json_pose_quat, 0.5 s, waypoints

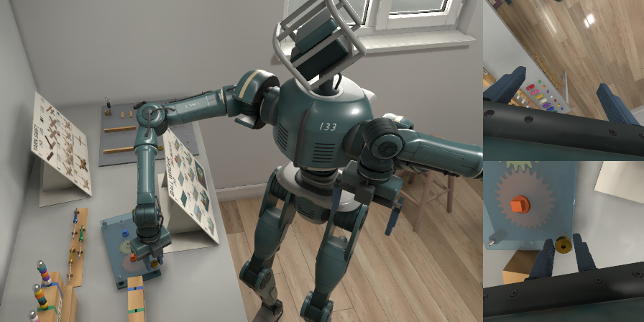R 492 -278 834, 0 0 -100, -95 30 0, 29. L 358 260 1249, 0 0 -100, -4 100 0, 110. Base. Camera 1054 414 1932, -65 -43 -63, -57 82 2
{"right": {"position": [0.492, -0.278, 0.834], "rotation": [0.000, -0.590, 0.808, -0.001], "gripper": 0.029}, "left": {"position": [0.358, 0.260, 1.249], "rotation": [0.000, -0.020, 1.000, 0.001], "gripper": 0.110}, "base": [0.000, 0.000, 0.000]}

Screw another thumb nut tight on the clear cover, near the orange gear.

{"right": {"position": [0.492, -0.277, 0.833], "rotation": [0.000, -0.835, 0.550, -0.005]}}
